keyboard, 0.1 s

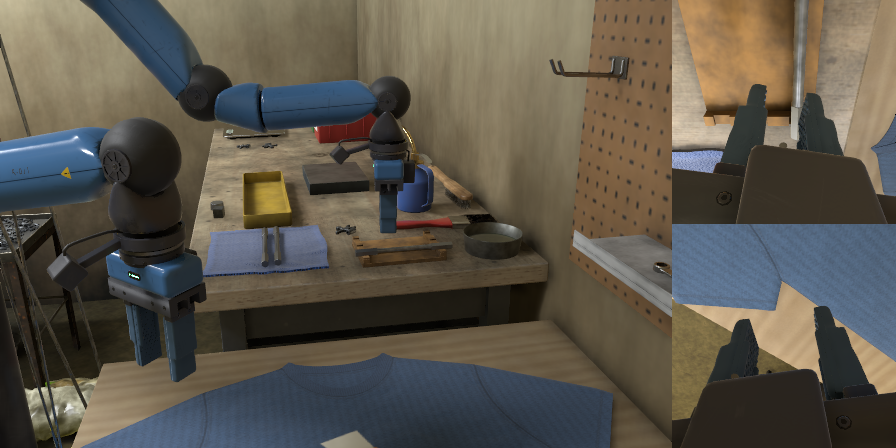R -195 358 592, -2 100 1, 82 2 -57, 44. L 83 379 1072, -1 100 0, -4 0 -100, 27. Base. Camera 450, -1 33 94, 100 3 0

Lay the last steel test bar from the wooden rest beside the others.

L> d9 s3 q4
